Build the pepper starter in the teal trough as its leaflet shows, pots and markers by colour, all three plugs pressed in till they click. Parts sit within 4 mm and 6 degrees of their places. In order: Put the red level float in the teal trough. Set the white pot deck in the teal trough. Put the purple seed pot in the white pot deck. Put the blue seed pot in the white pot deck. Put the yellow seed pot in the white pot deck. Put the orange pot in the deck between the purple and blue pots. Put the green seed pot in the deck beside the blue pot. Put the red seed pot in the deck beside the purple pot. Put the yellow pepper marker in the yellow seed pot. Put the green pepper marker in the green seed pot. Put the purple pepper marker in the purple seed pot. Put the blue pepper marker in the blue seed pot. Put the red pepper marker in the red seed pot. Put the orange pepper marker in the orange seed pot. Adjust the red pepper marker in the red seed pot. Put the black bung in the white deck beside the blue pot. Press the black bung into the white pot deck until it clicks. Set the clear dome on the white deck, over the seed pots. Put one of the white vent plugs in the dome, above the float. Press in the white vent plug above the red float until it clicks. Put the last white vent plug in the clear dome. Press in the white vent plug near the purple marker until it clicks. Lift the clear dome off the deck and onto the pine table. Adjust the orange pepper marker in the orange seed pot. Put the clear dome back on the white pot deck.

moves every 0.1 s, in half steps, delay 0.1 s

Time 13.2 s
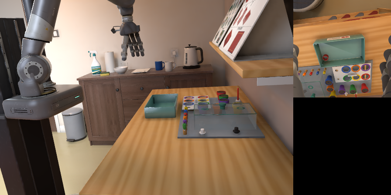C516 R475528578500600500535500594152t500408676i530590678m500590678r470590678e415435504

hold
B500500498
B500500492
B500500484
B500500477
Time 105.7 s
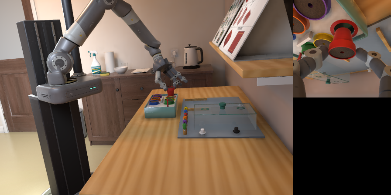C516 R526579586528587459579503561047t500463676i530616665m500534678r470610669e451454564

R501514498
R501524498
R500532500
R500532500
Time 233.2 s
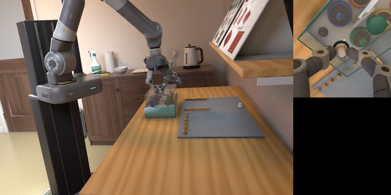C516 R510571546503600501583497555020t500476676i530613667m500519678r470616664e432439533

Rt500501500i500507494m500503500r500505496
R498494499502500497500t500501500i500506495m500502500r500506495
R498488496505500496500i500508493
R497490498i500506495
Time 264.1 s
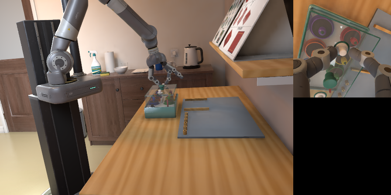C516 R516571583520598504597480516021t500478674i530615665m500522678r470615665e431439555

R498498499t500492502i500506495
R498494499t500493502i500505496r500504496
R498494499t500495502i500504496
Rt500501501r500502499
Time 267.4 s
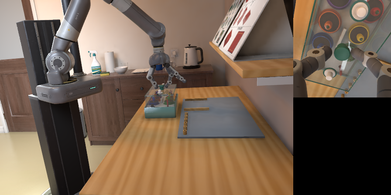C516 R513571564500600500599500517036t500469675i530622660m500528678r470623659e436441549

hold
Rt500505500m500495500
Rt500502499m500497499
Rt500508497i500500499m500487495r500502498
Rt500515494i500497503m500477490r500499501
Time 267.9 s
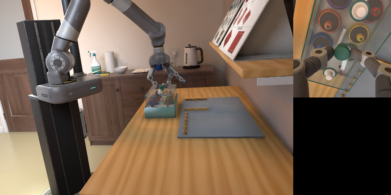C516 R513571564500600500599500517027t500474676i530622660m500524678r470620661e436441549

Rt500518493i500493506m500472488r500495504
Ri500493506r500494505
Rt500518493i500492506r500493505
Rr500494504
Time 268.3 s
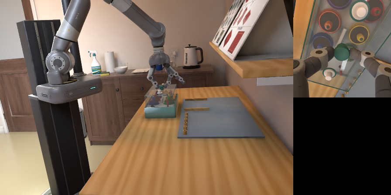C516 R513571564500600500599500517024t500475675i530616665m500522677r470615665e436441549

Ri500496502r500496503
hold
R500496500
R500484500
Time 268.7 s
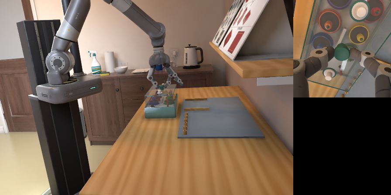C516 R513571564500600500599500517023t500475675i530605672m500522677r470607671e436441549

R500468500
R500446500
R498432493
R488440460
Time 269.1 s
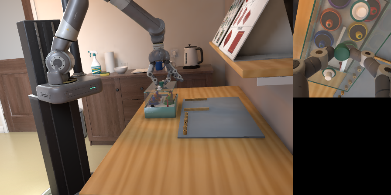C516 R513564564501600500599499517023t500475675i530603674m500522677r470608670e433439549

R476460423
R470474401
R469482398
R470486401499500502500
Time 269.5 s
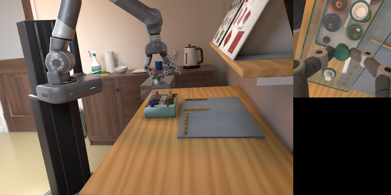C516 R509554550501600500599499517023t500475675i530602674m500522677r470608670e423435544

R469486398
R469488398
R469490398
R468498400
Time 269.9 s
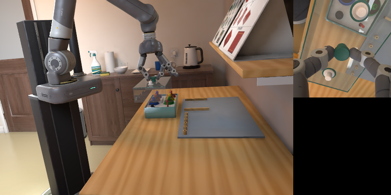C516 R501551525501600500599499517023t500475675i530602674m500522677r470608670e416432538

R470510401
R472528405
R474546412e526510482
R479566429
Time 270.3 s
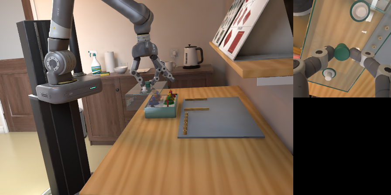C516 R495556503500600500599500517023t500475675i530602674m500522677r470608670e418433534

R485582448
R490584467
R494574485
R498554496
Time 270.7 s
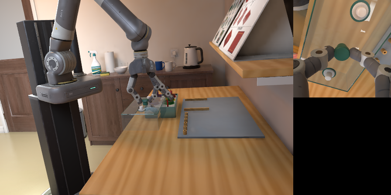C516 R492571493500600500599500517023t500475675i530602674m500522677r470608670e427437529

R500536500
R500516500
hold
hold
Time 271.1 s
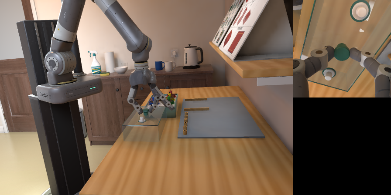C516 R491581492500600500599500517023t500475675i530602674m500522677r470608670e432440527

hold
R500504500
R500508500501498498500
R502512501
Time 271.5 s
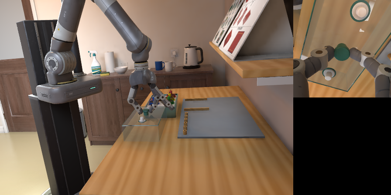C516 R491581493500600500598500517023t500475675i530602674m500522677r470608670e433440526

R499514502t500514495i500505497m500480492
R499508502t500505499i500502499m500493498
Rt500499500i500500501m500501500
Rt500498500i500499501m500502500
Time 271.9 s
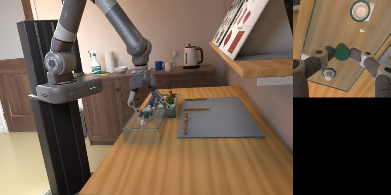C516 R491584493501600500598499518025t500474675i530604673m500523677r470608670e434441526

Rt500497500m500503500
Rt500496500i500498501m500503500
Rt500496500i500504498m500503500r500503498
Ri500511493m500503500r500508494
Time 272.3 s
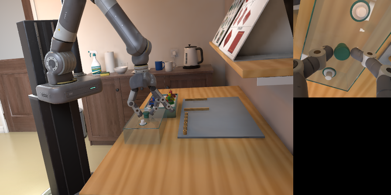C516 R491583493501600500598499518032t500471676i530602674m500526678r470608670e434441526

Ri500513491m500503500r500511492
Rt500499500i500510493r500510492
Ri500509493r500509493
Rt500499500i500510492r500507494
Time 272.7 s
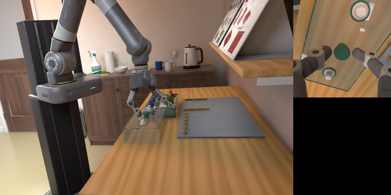C516 R491583493501600500598499518037t500469676i530615665m500529678r470619662e434441526

Ri500506495
Ri500505496
Ri500503497
R500498500i500503497r500501499
R500488500
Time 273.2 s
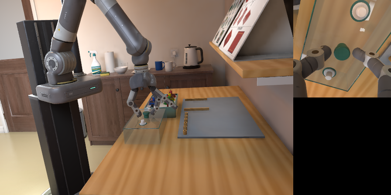C516 R491583493501600500598499518038t500468676i530622659m500529678r470624658e434441526

R500476500t500504500m500497500
R501468506500502500500m500496500
R502468514500510500500t500504500
R504478534500524500500t500504500m500496500
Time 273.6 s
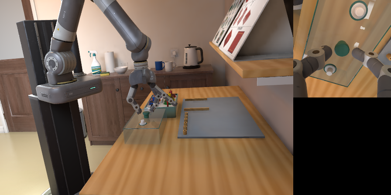C516 R491579493501600500598499517034t500470676i530621660m500527678r470623658e431439527

R508488552502538501500t500500501m500500501
R509494560502546501500t500504499i500502498m500493498r500500499
R509498560499552502500t500503500i500503497m500498500r500502498
R508498559499554502500t500507498i500502498m500491497r500501499
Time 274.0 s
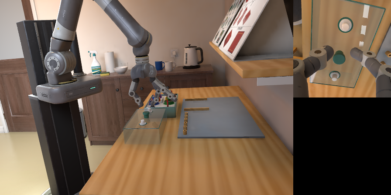C516 R493575503501600501600499491029t500473676i530621660m500524678r470623659e428437533

R509498554500554500500t500501500i500504496m500501501r500504496
R508498552500554500500t500505499i500503498m500492498r500502498
R508498552502554501500t500498501i500505496m500503502r500505496
R507498550502556501500r500503497
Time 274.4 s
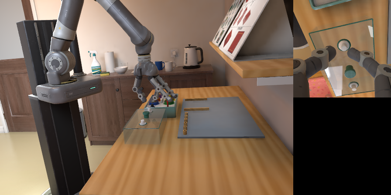C516 R495575515500600499587500451019t500477675i530621661m500519677r470621661e428437539

R506498548500556500500r500504496
R506496548501554498500
R508496546501554498500
R508498546502554501500i500502498m500501500e501502531
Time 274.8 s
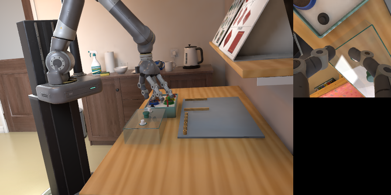C516 R497574527500600500559500419023t500476676i530623658m500522678r470624657e428436544

R508500546502554501500
R508498546500554500500
R506498545500554500500
R508498546500554500500
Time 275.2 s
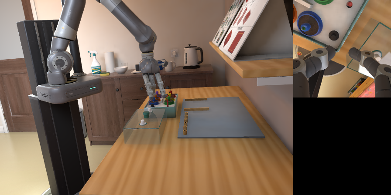C516 R498574537500600500520500402024t500475676i530623659m500522678r470625657e428437551

R508498549500554500500
R508498549503554500500
R507498550503554500500
R508498552500554500500
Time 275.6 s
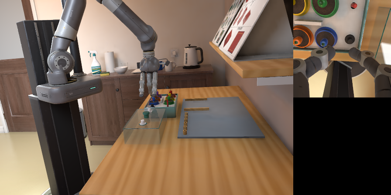C516 R500574548500600501478501402024t500475676i530623659m500522678r470625657e428438556

R509498554500554500500
R507498556501554498500
R508498559501554498500
R508502559500548500500
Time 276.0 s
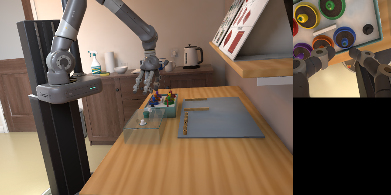C516 R502573560501600501440501420024t500475676i530623659m500522678r470625657e427439563

R507508553500540500500
R506514538501528498500
R504516521501516498500
R501512508
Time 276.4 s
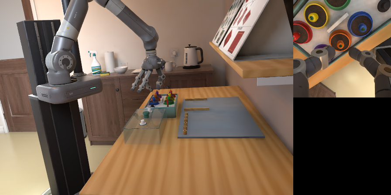C516 R504575571502600501418502442024t500475676i530623659m500522678r470625657e428441570

hold
hold
hold
R498508499
